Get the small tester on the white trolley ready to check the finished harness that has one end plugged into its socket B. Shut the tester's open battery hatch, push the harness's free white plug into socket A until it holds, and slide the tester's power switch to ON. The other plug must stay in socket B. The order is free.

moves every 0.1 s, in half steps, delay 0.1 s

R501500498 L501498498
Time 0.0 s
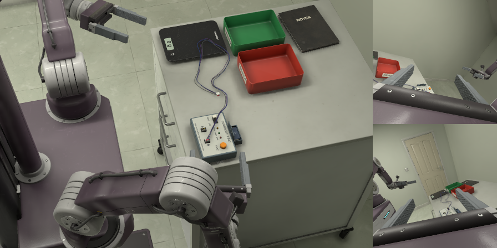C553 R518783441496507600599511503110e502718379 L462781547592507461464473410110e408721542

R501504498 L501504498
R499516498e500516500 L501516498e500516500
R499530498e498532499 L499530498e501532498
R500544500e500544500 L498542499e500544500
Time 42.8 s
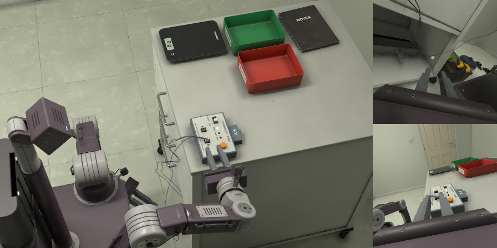C553 R518839483476524594597500524023e475806402 L466991513584537461468476408026e407902547

L519496491479472514500
L517496491481470515500
L517496491480470517500
L519496491480470517500
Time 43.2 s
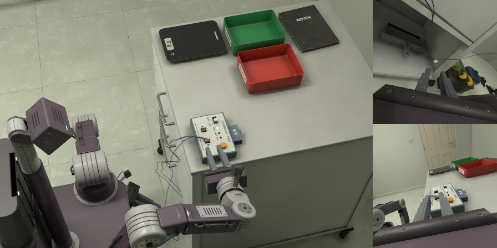C553 R518839483476524594597500524023e475806402 L471990511587542473491459409026e406901548

L519496491481472515500
L519496491479472514500
L517498491479470514500
L518498489481470515500
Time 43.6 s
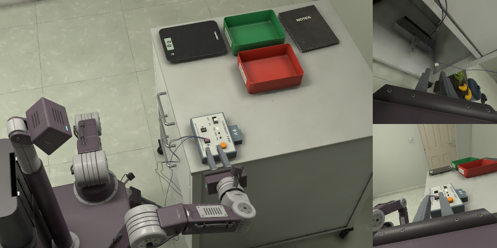C553 R518839483476524594597500524023e475806402 L475990509585550486519445419026e412900550

L518498489480470517500
L517498491481472515500
L515498492483474514500
L511498493486480510500
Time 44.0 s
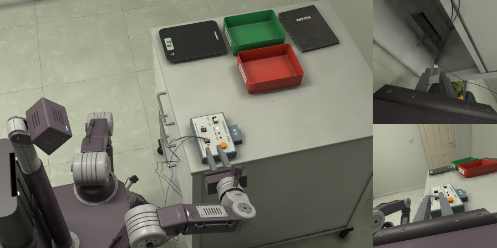C553 R518839483476524594597500524023e475806402 L479989507582557495539438432026e422901551

L506498495491486508500
hold
hold
hold
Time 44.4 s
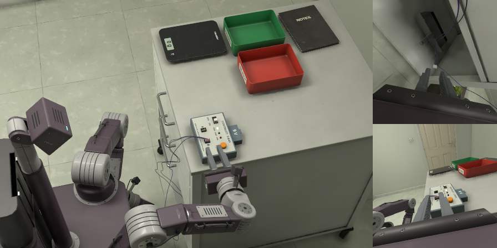C553 R518839483476524594597500524023e475806402 L480989506578562499550436441026e433901550

hold
hold
L502500501
hold
hold
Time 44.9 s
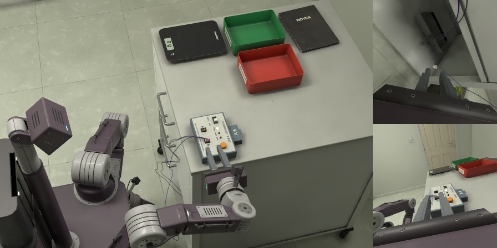C553 R518839483476524594597500524023e475806402 L480989507578562499550436441026e433901550

hold
L504496495500500500497
L508496488500500500497
L512496481
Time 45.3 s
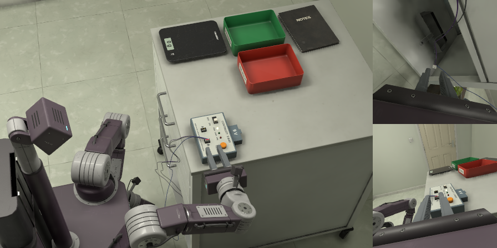C553 R518839483476524594597500524023e475806402 L481989506578562499550436441025e434901550

L517494478
L514494481
L510496486
L504498493
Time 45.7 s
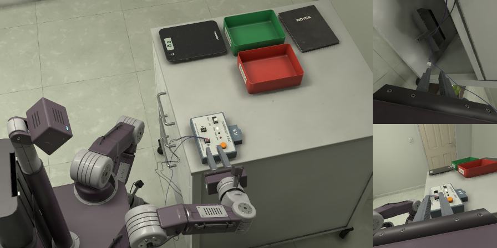C553 R518839483476524594597500524023e475806402 L484988502578562499550436441023e446902546

L501498496
hold
hold
L499502504500500500496
L498506512
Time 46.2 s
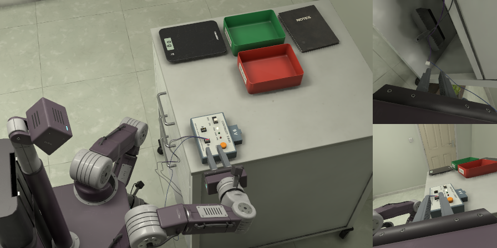C553 R518839483476524594597500524023e475806402 L484988501578562499550436441023e449903544

L498508520
L495510522
L497512522
L501512517
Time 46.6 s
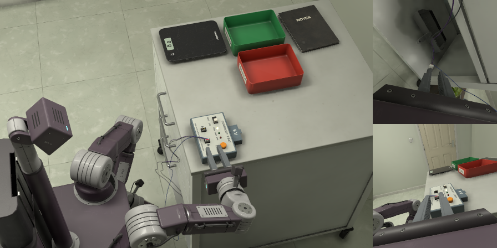C553 R518839483476524594597500524023e475806402 L484991505578562499550436441019e443902547

L505510510
L510508503
L510506501
L506506500
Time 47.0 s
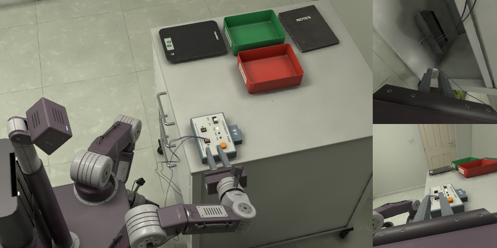C553 R518839483476524594597500524023e475806402 L485993507578562499550436441019e445902546

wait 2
L500498500
hold
L500498500500500500481
hold
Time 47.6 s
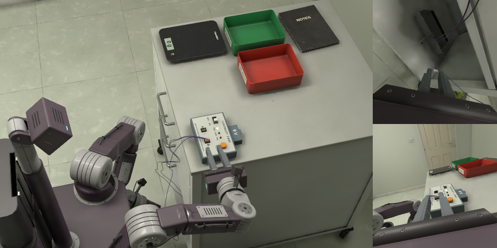C553 R518839483476524594597500524023e475806402 L486994507578562499550436441019e447902546

hold
hold
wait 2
L498498499503502497500
L496498499506506494500
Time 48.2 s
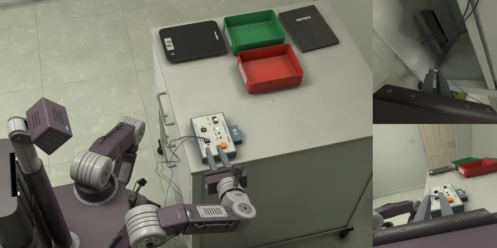C553 R518839483476524594597500524023e475806402 L486993507578562499550436441010e447902546

L490498499509512490500
L487498500512516489500
L485498502517520486500
L481498500520522483500
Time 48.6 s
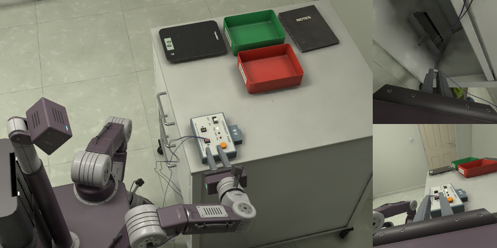C553 R518839483476524594597500524023e475806402 L484993508583556496539438432010e436904548

L479498500520524483500
L479498500520524483500
L481498500520526483500
L481498500520526483500
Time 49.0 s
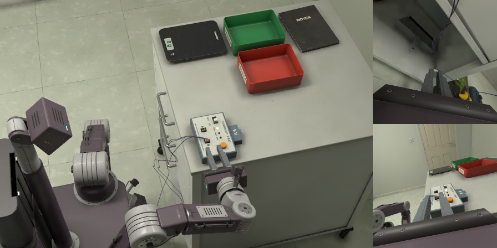C553 R518839483476524594597500524023e475806402 L480993508588546490519446418010e417907547

L480498502520524483500
L482496505520524483500
L486494506520524483500
L488494507518524483500
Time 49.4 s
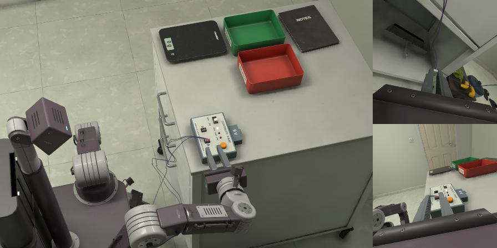C553 R518839483476524594597500524023e475806402 L476993508591537479497458409010e408908545

L488496507519524481500
L487494509520524481500
L487494509520524483500
L488494507520524483500
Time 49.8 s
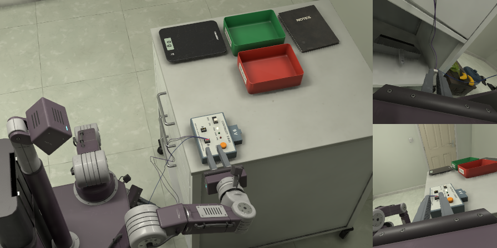C553 R518839483476524594597500524023e475806402 L473992510590529468475473407010e408910544

L488494507520524483500
L488494507520524483500
L489496507517520484500
L490496505515518486500
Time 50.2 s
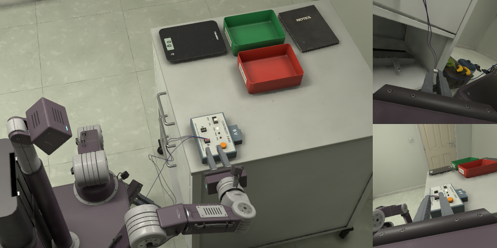C553 R518839483476524594597500524023e475806402 L470991512586523456457490410010e410911543

L493496504512514489500
L495498503508508494500
hold
L500498500501500498500
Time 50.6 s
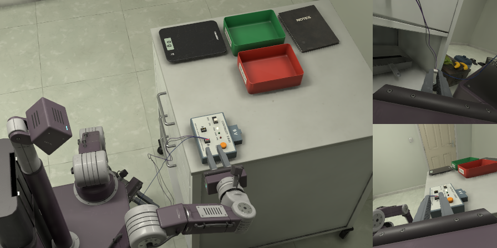C553 R518839483476524594597500524023e475806402 L468991513584521450449500414010e412913543

hold
hold
hold
hold
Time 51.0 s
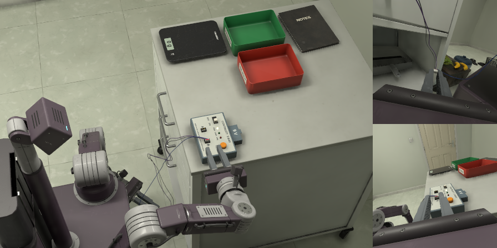C553 R518839483476524594597500524023e475806402 L468990513584521450449500414010e412913542

hold
R499494498 L500494500
R499484498e500486500 L500484500e501484502
R501470498e500470500 L500470500e502470501
R501458498e502460501 L500458500e502460501
R501450498e500458500 L501450498e501450504
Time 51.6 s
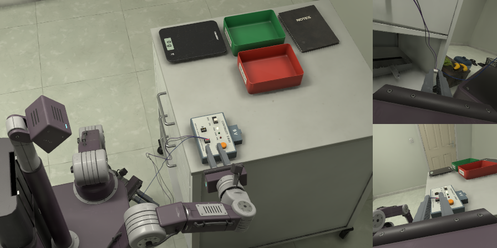C553 R518836483476524594597500524023e475803402 L468987513584521450449500414010e412910543

R500448500e498456499 L501448498e500448506
R500454500e500456500 L500452500e499454502
R499456498e500456500 L498454499e500456500
R499456498e500456500 L498456499e500456500
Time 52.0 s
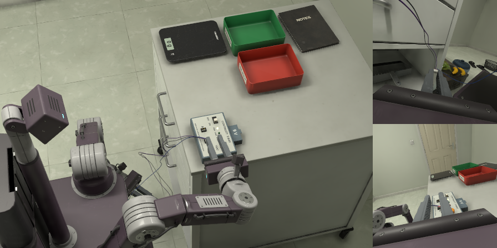C553 R518825483476524594597500524023e475794402 L469977513584521450449500414010e412899544

R501454498e500458500 L500456500e502456501
R501456498e500458500 L500456500e502456501
R501456498e500458500 L501456498e502456501
R499458498e500458500 L501456498e500458500
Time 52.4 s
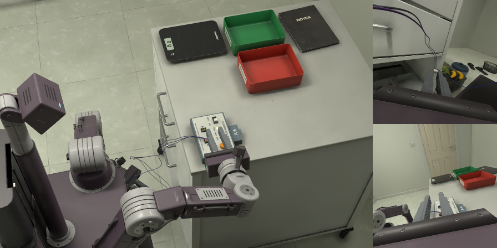C553 R518816483476524594597500524023e475784402 L468967513584521450449500414010e412890544

R499458498e500458500 L500458500e502460501
R501460498e500458500 L500460500e501462498
R501460498e502458501 L501460498e501462498
R501460498e502458501 L501458498e500460500
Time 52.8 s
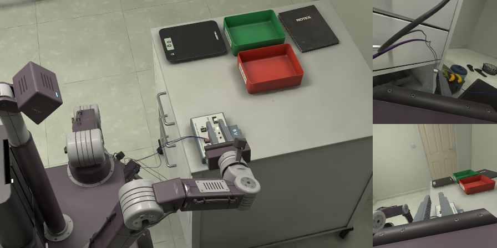C553 R518807483476524594597500524023e475775402 L468959513584521450449500414010e412881544

R501458498e500458500 L500456500e500458500
R501460498e500458500 L500460500e501462498
R499470498e502460501 L498472499e502472492
R499484498e502476501 L499484498e502486492
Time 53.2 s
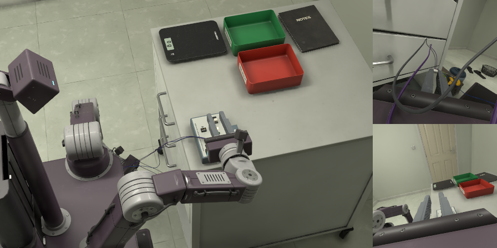C553 R518799483476524594597500524023e475767402 L468950513584521450449500414010e412872543

L501494498
hold
hold
hold
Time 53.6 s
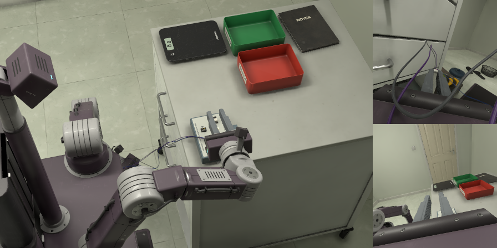C553 R518797483476524594597500524023e475763402 L468948513584521450449500414010e412871542

L498498508502500501500
L495498515501498502500
L494498527501496504500
L493500537503494505500
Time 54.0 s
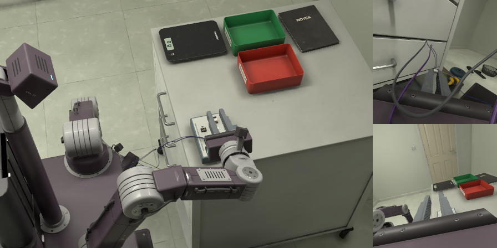C553 R518797483476524594597500524023e475763402 L468948516584522451450500413010e411870543

L489502551505494506500
L486502560504492507500
L486502567504490507500
L485502569504490507500
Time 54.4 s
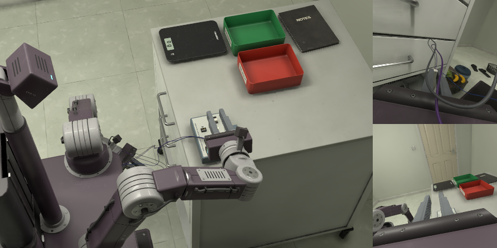C553 R518797483476524594597500524023e475763402 L465949527585527456454500411010e410868544

L485502571505490510500
L485500571505488510500
L485496571505486510500
L483492568505486510500
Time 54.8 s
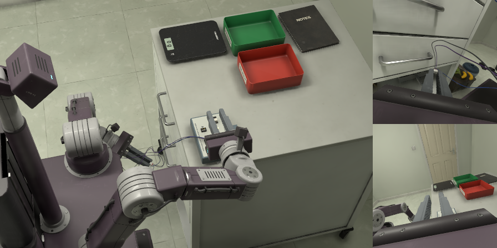C553 R518797483476524594597500524023e475763402 L462949542587534463461500408010e409867544

L484486566503486509500
L484480564503486509500
L485472562503484509500
L485466562503482511500
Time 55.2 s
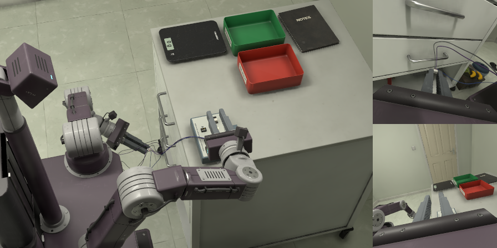C553 R518797483476524594597500524023e475763402 L459946556587541473471500404010e407862547

L486462560503482509500
L487458557503484509500
L487454550502488507500
L488448546501490504500
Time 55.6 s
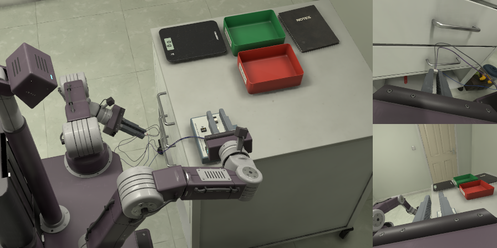C553 R518797483476524594597500524023e475763402 L456938569586548485483500401010e405850551

L489444543501492502500
L490442539
L491440535500496500500
L493442531
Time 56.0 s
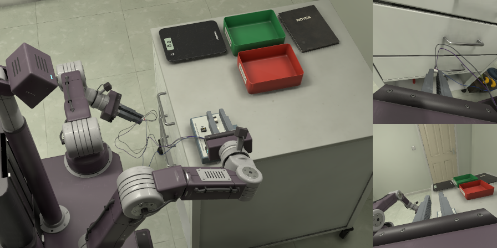C553 R518797483476524594597500524023e475763402 L453927578586550490488500401010e404839553

L494450527
L495460522
L496470513501498498500
L497480510
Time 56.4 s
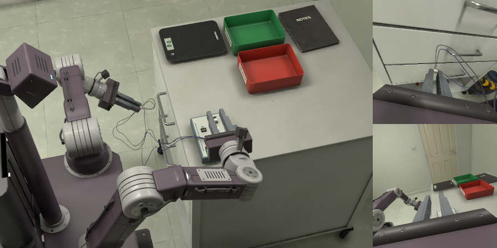C553 R518797483476524594597500524023e475763402 L452916584586550491489500401010e404831554

hold
L500496500
hold
hold
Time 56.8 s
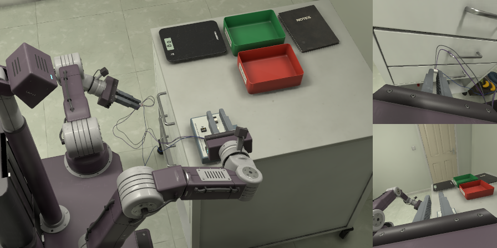C553 R518797483476524594597500524023e475763402 L452915585586550491490500401010e403830554

hold
hold
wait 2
R501496498 L501494498
R501486498e500488500 L501486498e502486501
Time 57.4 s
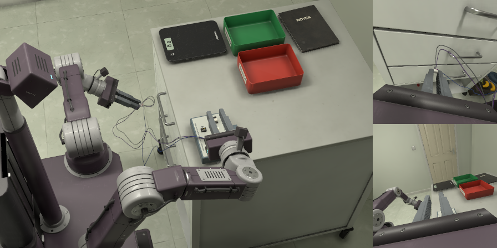C553 R518797483476524594597500524023e475763402 L452915585586550491490500401010e403830554

R501474498e500472500 L501474498e502474501
R501462496e500460500 L500462500e502464501
R501452496e500456500 L501452498e500454500
R499444498e498454499 L501442498e500444500
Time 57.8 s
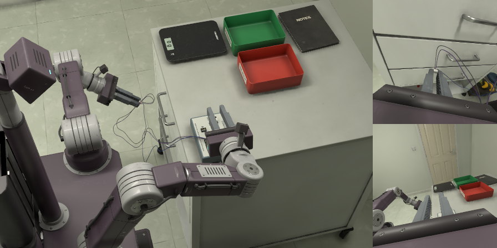C553 R518790483476524594597500524023e475756402 L452909585586550491490500401010e403822554

R499446498e498454499 L501444498e500446500
R501452498e500456500 L498452499e500454500
R501456498e500458500 L500456500e500460500
R501458498e500458500 L500456500e500458500
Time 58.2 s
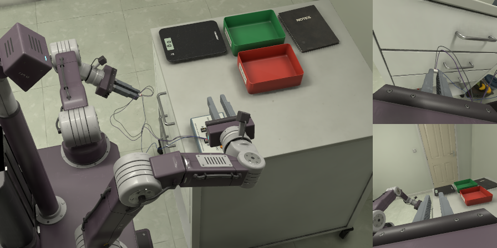C553 R518781483476524594597500524023e475749402 L452899585586550491490500401010e403814554

R501458498e500458500 L501456498e500456500
R501458498e500458500 L499456498e500458500
R499458498e500458500 L501456498e500458500
R499458498e500458500 L501458498e500460500
